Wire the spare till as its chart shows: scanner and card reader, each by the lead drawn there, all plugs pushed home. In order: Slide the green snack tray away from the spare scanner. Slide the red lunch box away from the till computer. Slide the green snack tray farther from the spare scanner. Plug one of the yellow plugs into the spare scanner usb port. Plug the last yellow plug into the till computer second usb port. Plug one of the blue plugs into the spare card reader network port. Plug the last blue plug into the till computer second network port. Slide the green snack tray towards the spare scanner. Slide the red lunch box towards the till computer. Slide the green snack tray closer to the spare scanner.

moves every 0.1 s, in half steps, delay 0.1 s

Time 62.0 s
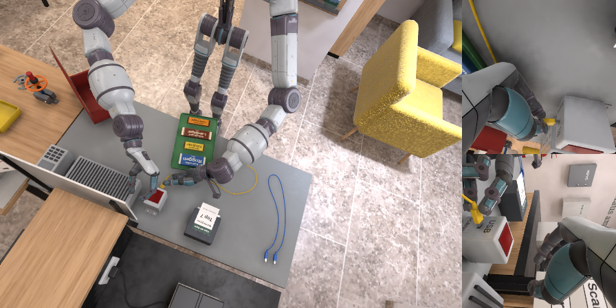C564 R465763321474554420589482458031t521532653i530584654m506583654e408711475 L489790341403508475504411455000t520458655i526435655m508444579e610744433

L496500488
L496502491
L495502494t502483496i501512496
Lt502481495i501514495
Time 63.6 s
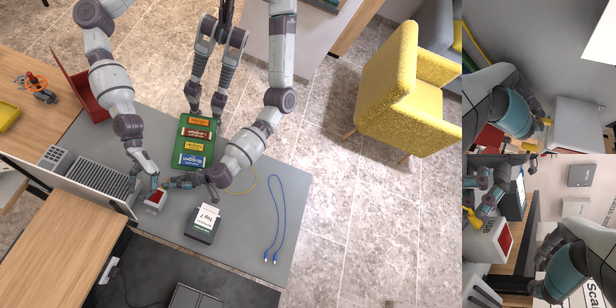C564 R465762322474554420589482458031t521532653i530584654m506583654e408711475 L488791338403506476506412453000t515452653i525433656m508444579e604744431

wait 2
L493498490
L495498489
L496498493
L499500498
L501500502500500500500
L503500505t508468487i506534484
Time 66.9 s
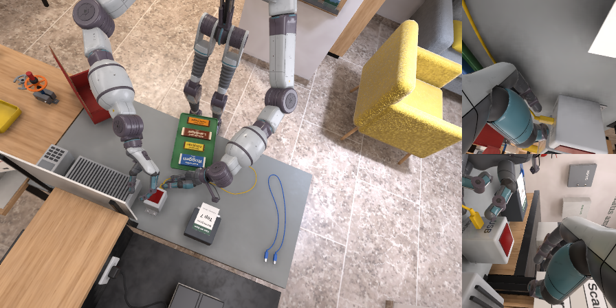C564 R465763322474554420589482458031t521532653i530584654m506583654e408712475 L488791338403507476506412453011t521464653i523418655m509446593e606744431

Li499497500
hold
L501506502502500495500
L504504504505500487500i499497500
L515500504505500482500
L530494503503500483500i500498500
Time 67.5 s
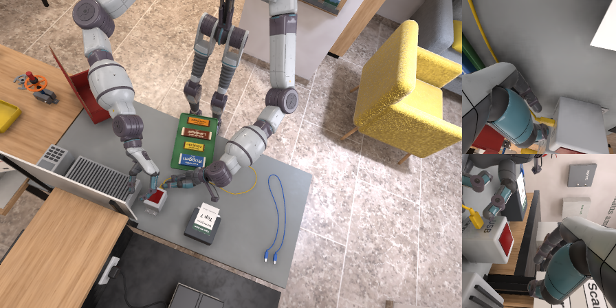C564 R465763321474554420589482458031t521532653i530584654m506583654e408712475 L489791339404513476500413451012t521464653i523418655m509446593e606743430

L542488504502500490500i500500501
L548482503i500503500
L543474506
L537464506500502500500t500502500i500501499
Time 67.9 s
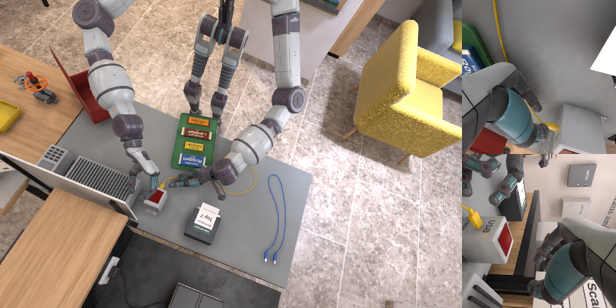C564 R465763321474554420589482458031t521532653i530584654m506583654e408711475 L497789340405520476495414450012t521464653i523418655m509446593e613740429

L530462512494504496500e543480501
L529470514487508495500e546478502
L528482515479514493500e542482504
L529494514472518489500
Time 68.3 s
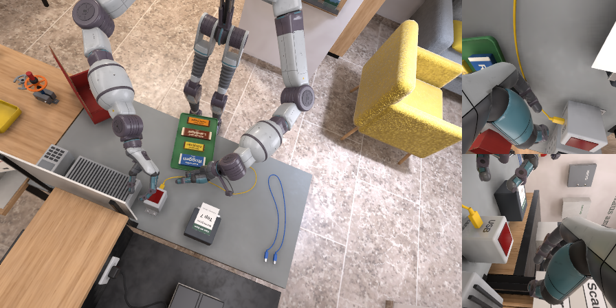C564 R464762321474554420589482458031t521532653i530584654m506583654e408711475 L503781342405521478491411456013t521466653i523418655m509446593e622736430

L529500517470520488500
L529498517470518488500
L529498517469518486500
L529500514467518487500
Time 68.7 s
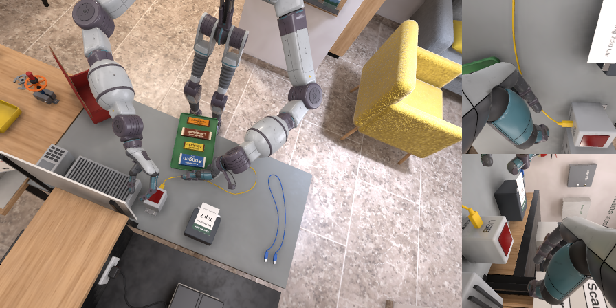C564 R465763321474554420589482458031t521532653i530584654m506583654e408711475 L509781346404525486479405478013t521466653i523418655m509446593e630734432

L529500517468520489500
L529500517470518488500
L529498517469518486500
L528498515469518486500
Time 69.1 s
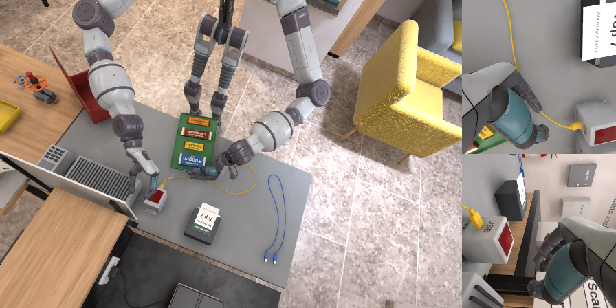C564 R465763321474554420589482458031t521532653i530584654m506583654e408711475 L515781349405531492469405503013t521466653i523418655m509446593e638731434

L529500517470518488500
L530500521470518488500
L535500521468518489500
L537498522467520487500
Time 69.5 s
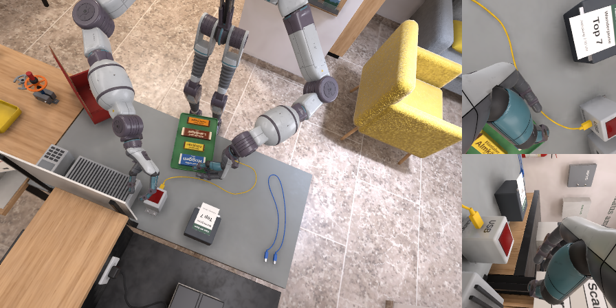C564 R465763321474554420589482458031t521532653i530584654m506583654e408711475 L522781353408539497462412529013t521466653i523418655m509446593e646727437

L542500526469520486500
L545502529470518488500
L549504532470518488500e554468529
L550504533470518488500e555464531
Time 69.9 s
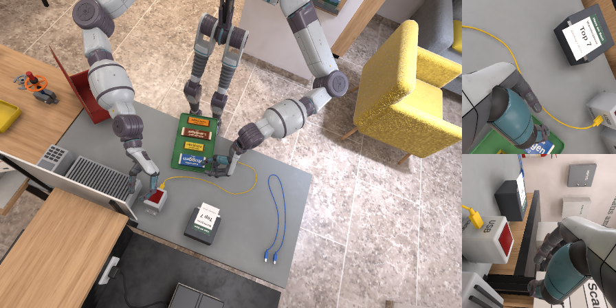C564 R465763321474554420589482458031t521532653i530584654m506583654e408711475 L531781358411546499460425553013t521466653i523418655m509446593e656723443

L553502534469518486500
L555504535469520486500
L556506537471520487500
L554506536471520487500
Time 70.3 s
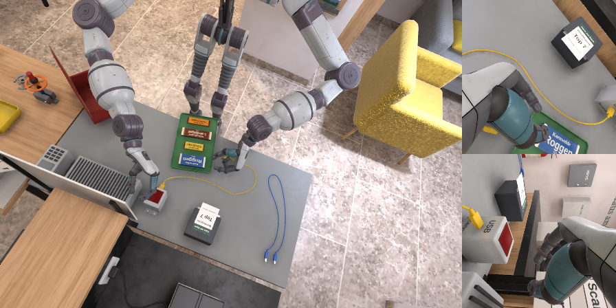C564 R465763321474554420589482458031t521532653i530584654m506583654e408711475 L542782365416555500462443573013t521466653i523418655m509446593e667715449

L552506537471518486500
L552508537471520486500
L551510535471520486500
L553510534471520486500
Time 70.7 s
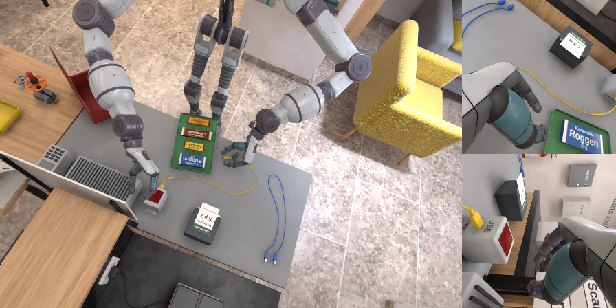C564 R465763321474554420589482458031t521532653i530584654m506583654e408711475 L553784373423564499469464588013t521466653i523418655m509446593e677708457

L551512535471520486500
L551512535471520487500e531462531
L547512532473518486500e528466529
L544510530476516487500e525470528
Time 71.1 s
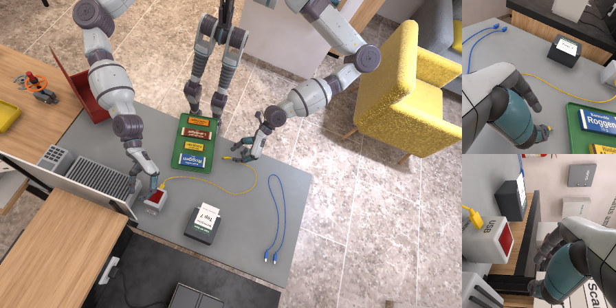C564 R465763321474554420589482458031t521532653i530584654m506583654e408711475 L564786379429571495479486597013t521466653i523418655m509446593e684700464

L532508524482512491500e518480522
L521506516487508495500e512486516
L512504505492504497500e506494508
Le502498504
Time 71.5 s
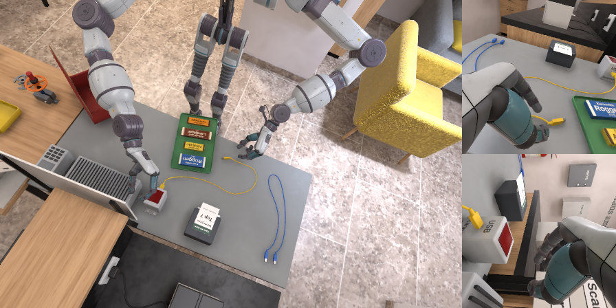C564 R465763321474554420589482458031t521532653i530584654m506583654e408712475 L570787384433574491487500599013t521466653i523418655m509446593e688696468

L500500500
hold
hold
L500502500
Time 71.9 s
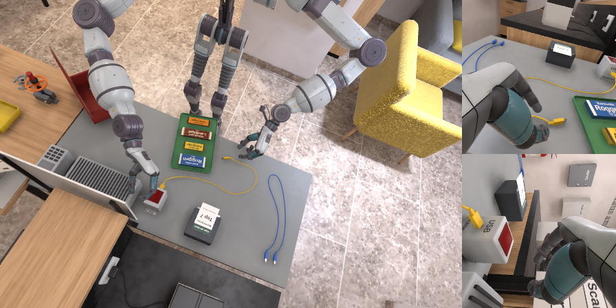C564 R465763322474555420589482458031t521532653i530584654m506583654e408711475 L570787384434574491487500599013t521466653i523418655m509446593e688695469

hold
L500502500
hold
hold
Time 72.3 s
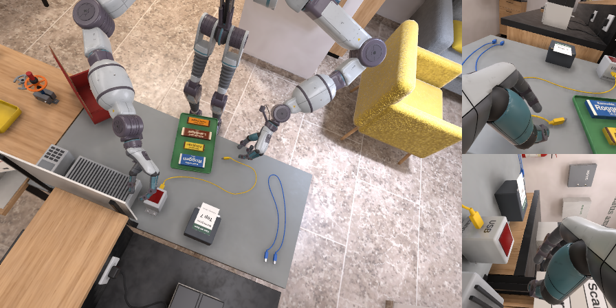C564 R465763321474554420589482458031t521532653i530584654m506583654e408711475 L570788384434574491487500599013t521466653i523418655m509446593e688695469

hold
L480510492
L463522483
L453530481
L460530482
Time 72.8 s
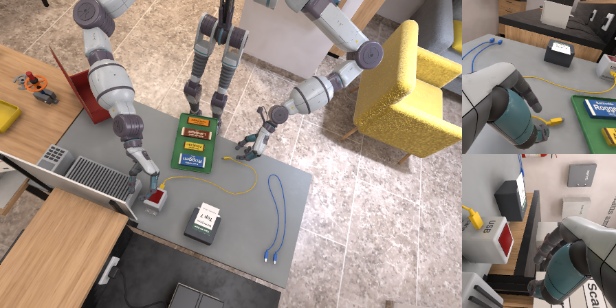C564 R465763322474554420589482458031t521532653i530584654m506583654e408711475 L566790382433574491487500599013t521466653i523418655m509446593e686700468

L471528490
L482526495
L490526498
L495526498
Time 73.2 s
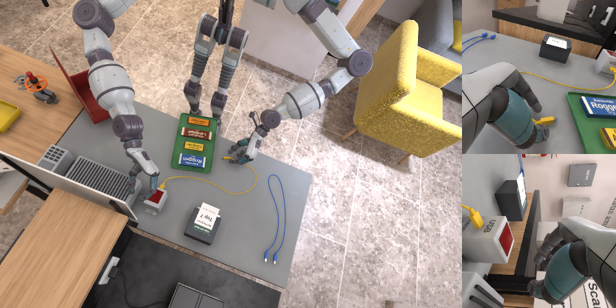C564 R465763321474554420589482458031t521532653i530584654m506583654e408711475 L560796380434574492487500599013t521466653i523418655m509446593e681710466

L497518499
hold
hold
hold
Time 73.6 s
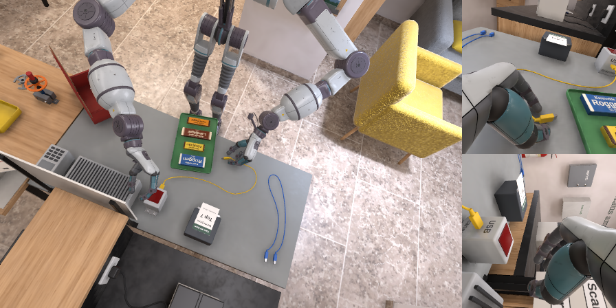C564 R465763322474554420589482458031t521532653i530584654m506583654e408711475 L559798379433574491487500599013t524465653i523418655m509446593e680712467

L498512501t497501500
L498514501t496501501
hold
Lt497498500i500503500m500500499
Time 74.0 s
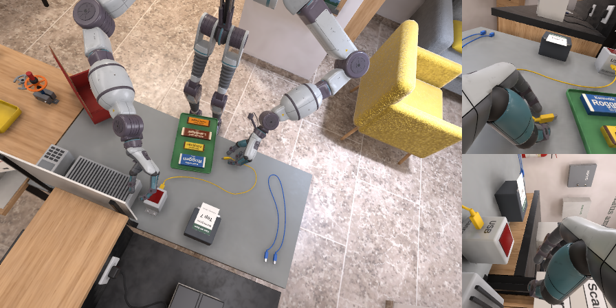C564 R465763322474554420589482458031t521532653i530584654m506583654e408711475 L559798379433574491487500599013t524465653i523418655m509446593e680713467

Lt498493498i501509498m500500496
L497516499t498492498
L497514499t497495499i500504499m500500496
L499508498t496500500i499498501m500500496
L500504500t496499500i499499501m500500496
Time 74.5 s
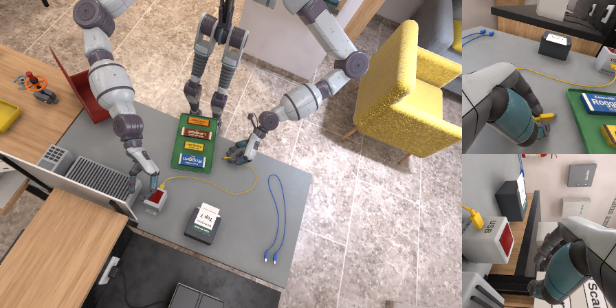C564 R465763322474554420589482458031t521532653i530584654m506583654e408711475 L559798380433574492487500599004t526460652i524425653m509446589e680713467

Lt497494498i501505499m500500496
L500504500t498487497i502511497m500500496
Li502511497m500500496
L502500499t498490497
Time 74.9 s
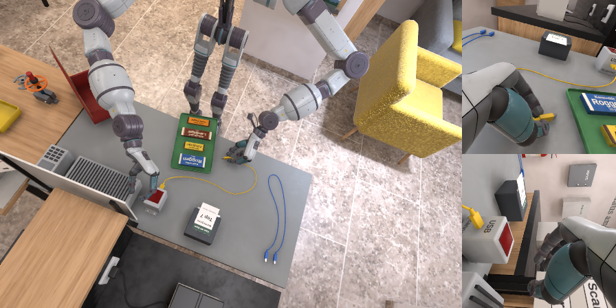C564 R465763321474554420589482458031t521532653i530584654m506583654e408711475 L559799380433574491487500599000t525456651i525430652m509446583e680713467

L503486501t498490497i501509497m500499497
L503472501
L502460504t500496499i501505499m500499498
L501458506t500499500i500501500
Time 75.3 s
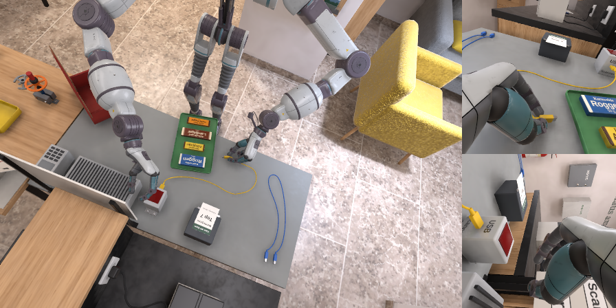C564 R465763321474554420589482458031t521532653i530584654m506583654e408711475 L559796380433574491487500599000t523454651i525430653m509445580e681711467

R501502502 L503462505
L502468504i500503499
L501482502
hold
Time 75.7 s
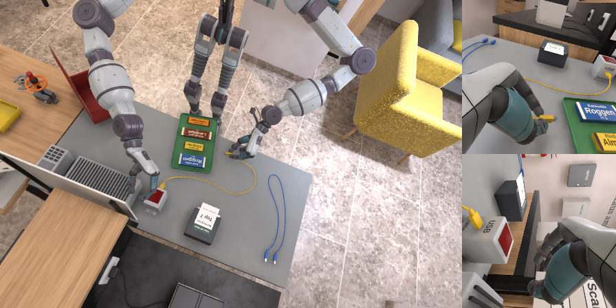C564 R465763322474554420589482458031t521532653i530584654m506583654e408711475 L560788381434574491487500599000t523455652i524429653m509444579e683705466

Lt501497500
hold
R498500501 L498500496501500502500
R494498505500502500500 L487494482506496504500
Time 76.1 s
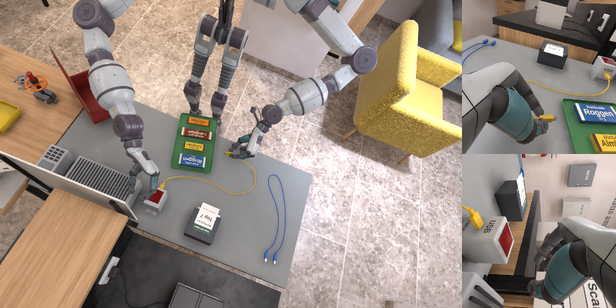C564 R465763321474554420589482458031t521532653i530584654m506583654e408711475 L560787381434574491487500599000t523455652i524429653m509444579e683704466

R489498510499502503500 L472488467513492509500t501496499e480510470
R483498515500504504500 L456482446521486514500i501504499
R478496518500504504500 L446478431524482517500
R473490522500506504500 L436472425527480518500
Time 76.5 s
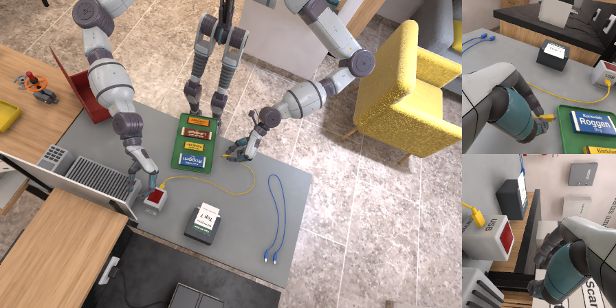C564 R463762323472554421589483457031t521532653i530584654m506583654e407713478 L555785375429571494482491598000t524455652i524429653m509444579e680707461

R473492527498506505500 L437474426527480518500t501494498i501506498
R470492530499506507500 L433476433528480520500t501492498i501508498e440536447
R466490530499508507500 L430478439528478520500t501491497i501509497e437536449
R464486531499508507500 L422478447527478518500t501490497i501511497
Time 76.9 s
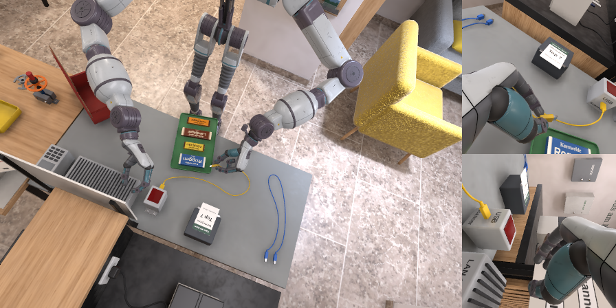C564 R457760329466552422587487453031t521532653i530584654m506583654e403716484 L541779360421561496471469591000t524454652i525429654m509444579e669715450

R462492532500508509500 L419484458527478518500t502488496i502512496
R464490531498506510500 L412484467527476518500
R463488529498506510500 L409484478527476518500t502487496i502513496
R463490529499506507500 L403488490526476516500e417548467
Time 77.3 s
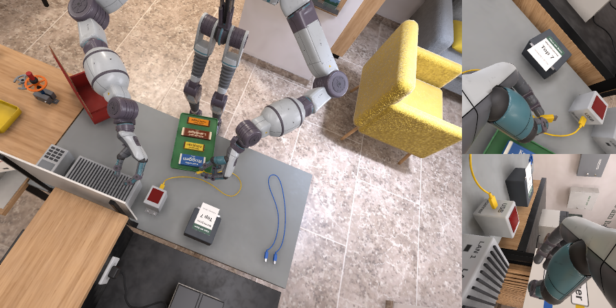C564 R449758335459549423585491449031t521532653i530584654m506583654e398717491 L524775350414550494464447577000t524454652i525430654m509444579e654724442

R461492530499508507500 L400490496526476516500e414546471
R461492530500506509500 L397496504528476515500e411548477
R459490529498506510500 L396498511529476517500e407548484
R460490527498506510500 L395502518529478517500e407546488
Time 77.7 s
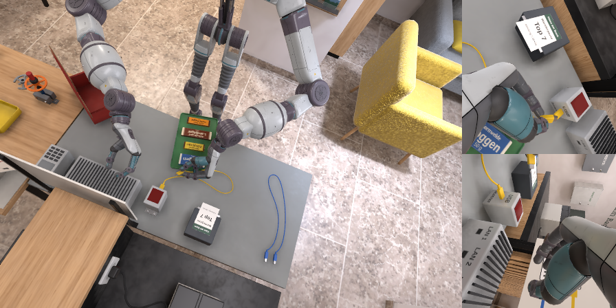C564 R441756341453546425583496445031t521532653i530584654m506583654e394718497 L504773349410541488460429558000t524454652i524430654m509444579e636734436

R461496528500506509500 L396508525529478517500e407546492
R461492526500506509500 L394512530529480517500e408546499
R458490528498506510500 L394512534529480519500e409542505
R460490527498504510500 L395514541531482518500e410540511
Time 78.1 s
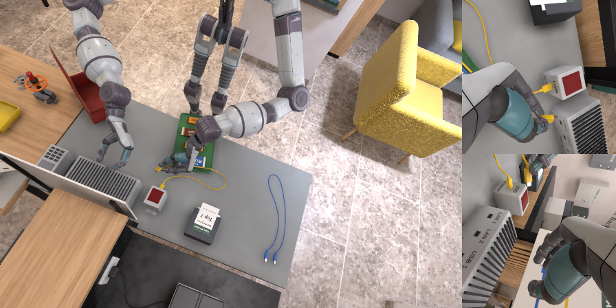C564 R432754347447542427581501442031t521532653i530584654m506583654e390717503 L482774353407533482463415536000t524454652i524430654m509444579e617743434

R460490527498504510500 L396520547531482518500e399554530
R459492525499504512500 L395520550531482518500e380576559
R459494525499504512500 L395522550531482518500e360588587
R459492525498504510500 L396520547529482519500e362572586
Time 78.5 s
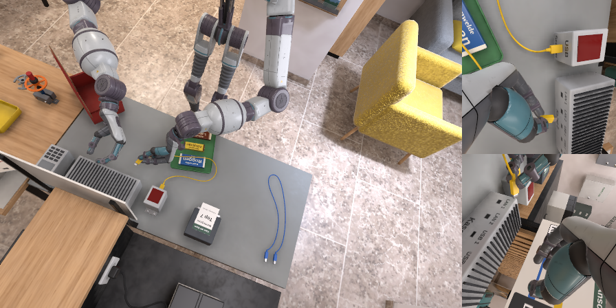C564 R424751352442537428579506439031t521532653i530584654m506583654e386716509 L461777362406525476472405512000t524454652i524430654m509444579e596754440

R461490524500504509500 L395522545529482519500t499486496i502514495e382544567
R466492521500504509500 L399522539529482517500e401520544
R472492516499504507500 L408524530526484516500e414508534
R476500514500502504500 L428530509519488511500e433500518
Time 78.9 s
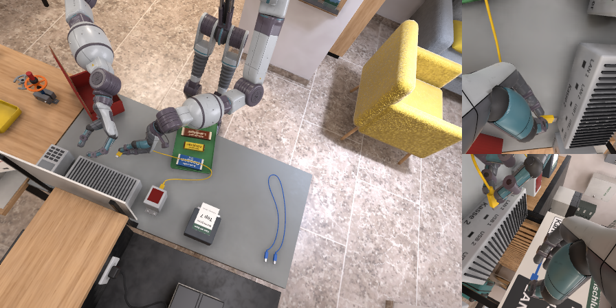C564 R416749357438533429577511437031t521532653i530584654m506583654e383714515 L439781371406519470484402488000t523454653i524430654m509444579e571765454

R478498511500502504500 L450534489512492507500t501485495
R484496508500502504500 L471530472
R489496505 L483524470
R495498503499500503500 L494512479
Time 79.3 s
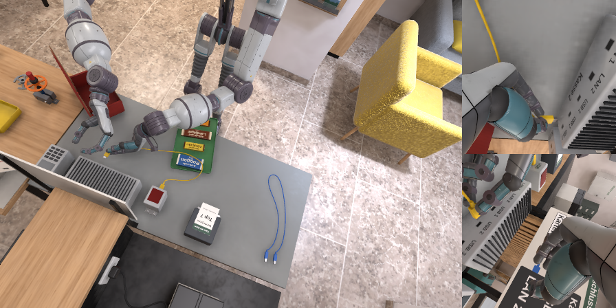C564 R411749360436531430576513436031t521532653i530584654m506583654e382713518 L427787371407516466491403477000t523454653i524430654m509444579e560764456

L499506494
R501500502 Lt500490497i502510497
L501500502500498500500t500495498i501506498
hold
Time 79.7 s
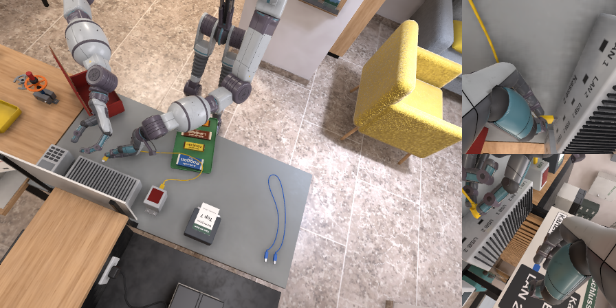C564 R411749360435530430576514436031t521532653i530584654m506583654e381713518 L426789368407516466491403477000t522454653i524430655m509444579e558763455

L500500500t500494498
hold
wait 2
L500498500
hold
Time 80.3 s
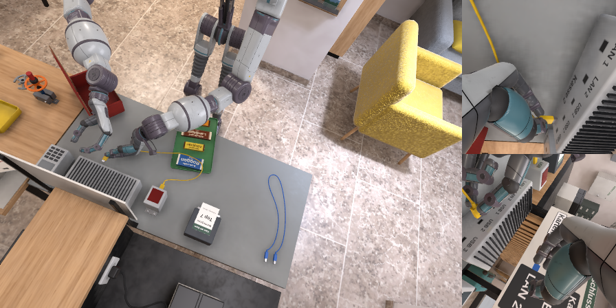C564 R410748360435530430576514436031t521532653i530584654m506583654e381713518 L426789368408516465492403477000t522454653i524430654m509444579e558763455

hold
hold
L496504493504498498500
L492506488508496498500
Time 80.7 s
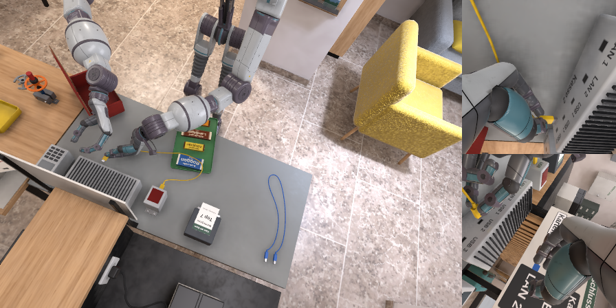C564 R410748360435530430576514436031t521532653i530584654m506583654e381713518 L426789368408516465492403477000t522454653i524430654m509444579e558763455

L489506487508496498500
L492506488505498497500
L496502491504498498500
hold
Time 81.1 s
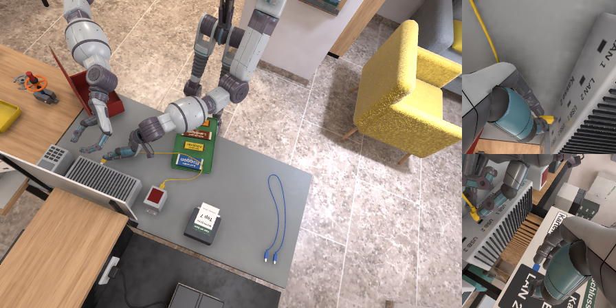C564 R410748360435530430576514436031t521532653i530584654m506583654e381713518 L425790365409519464491404472000t522454653i524430654m509444579e555761453

hold
hold
L497500495
L496500491
L494500487
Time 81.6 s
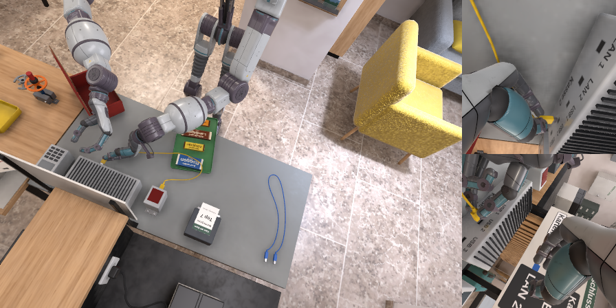C564 R411748360435529430576514436031t521532653i530584654m506583654e381713518 L425790365409520464491405471000t522454653i524430654m509444579e554760453

L495502489
Lt500493498i501507498
Lt501492498i501509497
Lt502490497i502511496
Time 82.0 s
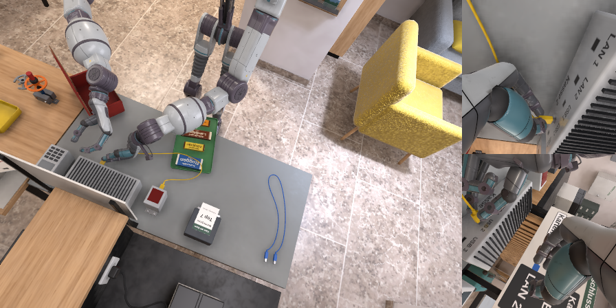C564 R411748361435529430576514436031t521532653i530584654m506583654e381713518 L424790363409520464491405471000t521454652i524429655m509444579e552759452

Lt502489497i502513496
L496500496t503484495i503518494m500500501
L494500492501500502500t504472488i505529487
L494502487501500506500t505465484i507536482
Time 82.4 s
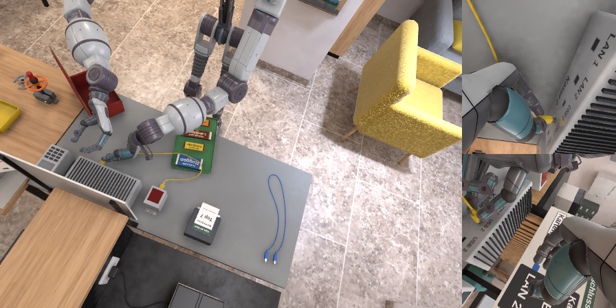C564 R411748361435529430576514436031t521532653i530584654m506583654e381713518 L424791363409520464491405471000t521453652i524429655m509444579e552759452

R499502498 L492502484501500506500t506465484i507536481
L491500482501500506500i506537481m500500499
L488496479501500506500
L488498479502498508500
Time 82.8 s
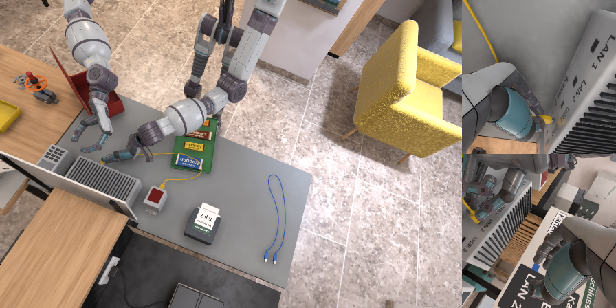C564 R411748361435529430576514436031t521532653i530584654m506583654e381713518 L423791362408517465494405470000t519450652i524429655m509444579e552759452

L489498483e495490489
L491498487499500503500
hold
hold
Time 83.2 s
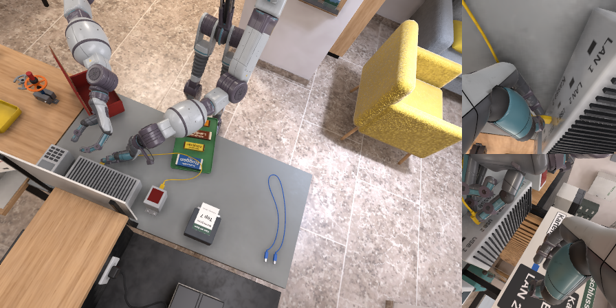C564 R411748361435529430576514436031t521532653i530584654m506583654e381713518 L423791361408515464497405469000t518450651i525429655m509444579e552758451

L494498492
L497500495
L500500500500500500500
L504500504
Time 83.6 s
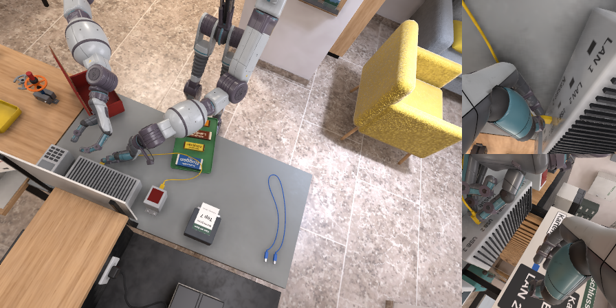C564 R410748360435529430576514436031t521532653i530584654m506583654e381713518 L423791361408515465497405469000t519450652i525429655m509444579e552759451

L504500504t506477490i505528487m500500502
Lt503497498i501507496m500501505
Lt502511501i499492500m500501511
Lt502513501i499490500m500501507
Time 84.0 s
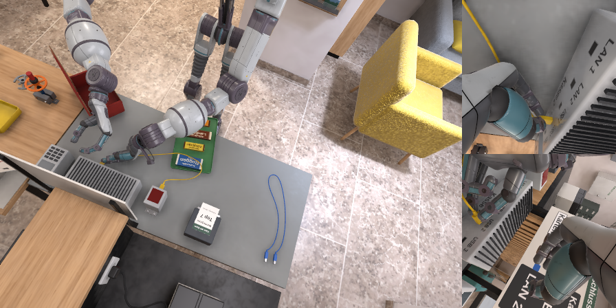C564 R410749360435530430576514436031t521532653i530584654m506583654e381713518 L423791362408515465497405468000t520453652i525429654m509445582e553759452

Lt502513502i498489501m500500505
Lt500506501i499495501m500500505
Lt500501500i500499500m500500504
Lt500498500m499499504
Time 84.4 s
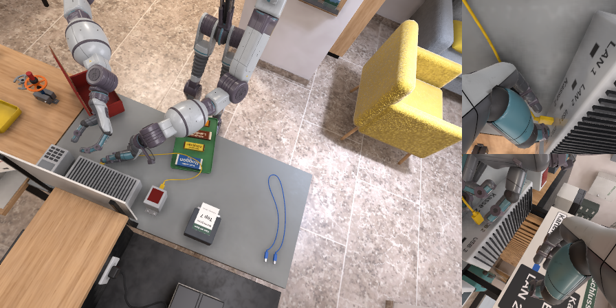C564 R411749360435530430576514436031t521532653i530584654m506583654e381713518 L424791362408515465497405468013t522466654i523418655m509446591e553759452

Li500501500m499499503
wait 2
Li500501500
L500500500502500499500
L501498502504500494500m501500500
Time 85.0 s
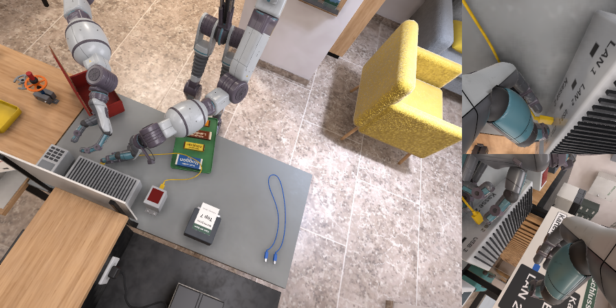C564 R410749360435530430576514436031t521532653i530584654m506583654e381713518 L424791362408515465496405468011t522464654i523419655m508445594e553759452

L502494504505500487500
L512490505506500481500m500500499
L525490505506500481500
L540486505
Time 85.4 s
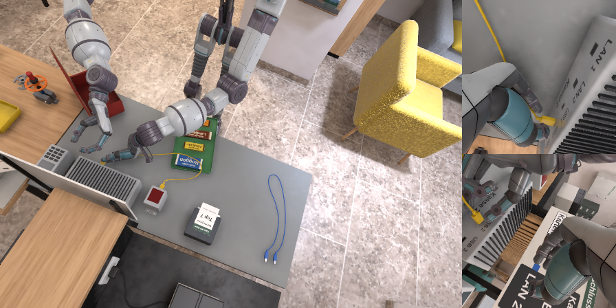C564 R410748360435529430576514436031t521532653i530584654m506583654e381713518 L426790363410525465488407465011t522464654i523420655m509445594e552758450

L546480504503500496500
L543470506502500499500
L537462506t500501500i500499500e535506494
L535458503498502496500t500502500i500498500
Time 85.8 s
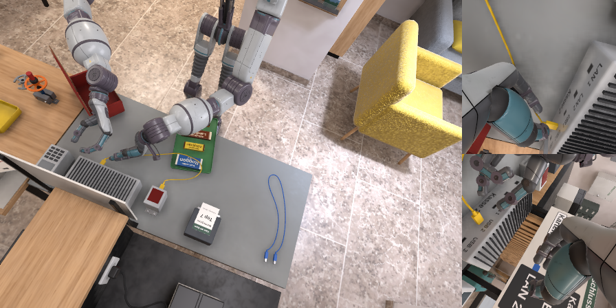C564 R411748360435529430576514436031t521532653i530584654m506583654e381713518 L434785364411529465485408463011t522464654i523420655m508445593e558759449

L545460491495504494500
L562464472491506487500
L582472455488508481500
L592474448488510479500e558472456
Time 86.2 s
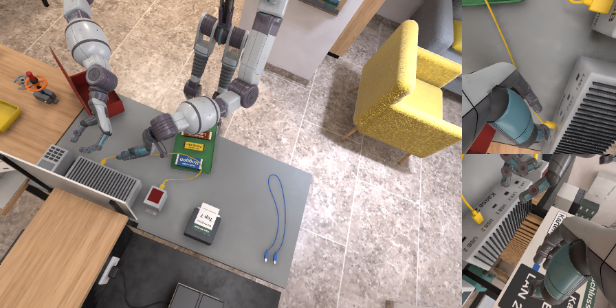C564 R410748360435529430576514436031t521532653i530584654m506583654e381713518 L445778361412533466477408468014t522466654i523418655m508445593e565758446

L595476449487510478500e563470456
L594470447484510477500e547478468
L595474449484510477500e533486481
L592476448487510478500e539482479
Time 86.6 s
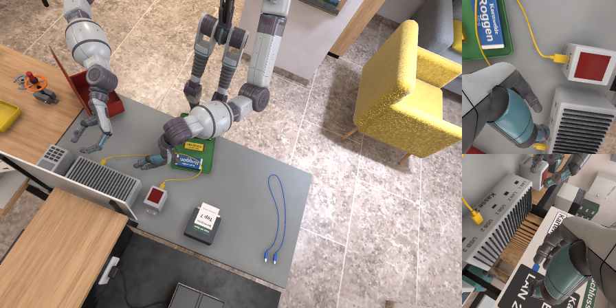C564 R411749360435530430576514436031t521532653i530584654m506583654e381713518 L465773350416543468461410480014t522466654i523418655m508445593e577753438

L594474447487508478500e550472471
L596478446486508476500e557470467
L598482449484508477500e559470471
L598484449484508477500e559470475
